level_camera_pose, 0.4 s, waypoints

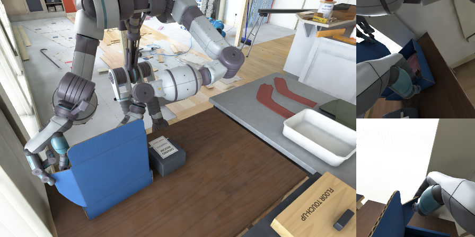R -329 505 373, 19 90 -40, -85 -5 -52, 0, tips 19 44 152, 25 71 154, 9 56 78. L -188 675 643, 18 97 -17, 69 0 73, 0, tips 22 -42 153, 25 -66 154, 9 -56 79. Base. Camera 736, 2 61 79, 100 -3 0
R418626343519590460415495448000t500500500i500500500m500500500 L453669411518597483569500573000t500500500i500500500m500500500 B500500500

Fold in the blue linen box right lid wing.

R418627345516588455409495459001t503506498i501493498 L453670411517597483569500572000t504489497i502510497
